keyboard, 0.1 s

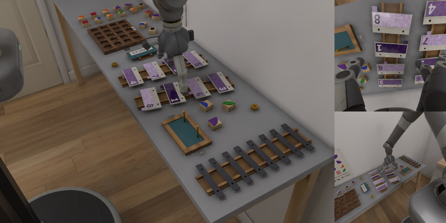R -11 631 914, 2 100 1, -24 -1 97, 142, tips 0 -84 176, 30 123 159, 0 81 178, -30 123 159. Camera 723, -4 66 75, 100 7 0

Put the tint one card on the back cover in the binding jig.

> d1 f12 w2 x1
